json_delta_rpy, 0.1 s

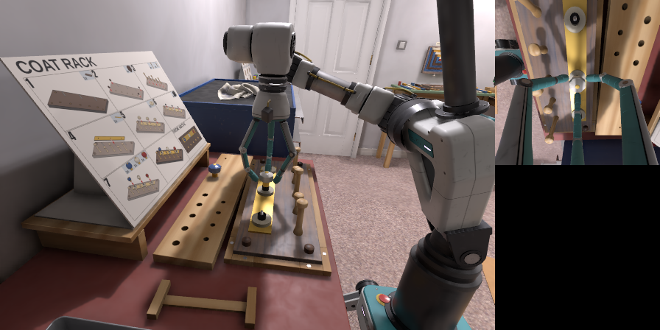R 507 36 71, 0 0 -100, 85 -53 0, 41, tips 0 -28 200, 23 14 200, -23 13 200. Base. Camera 485 605 362, 11 -90 -42, -99 -13 3

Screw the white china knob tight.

{"arm": {"position": {"x": 0.5, "y": 0.1, "z": 0.0}, "rotation": {"roll": 0.1, "pitch": 0.1, "yaw": 11.8}}}
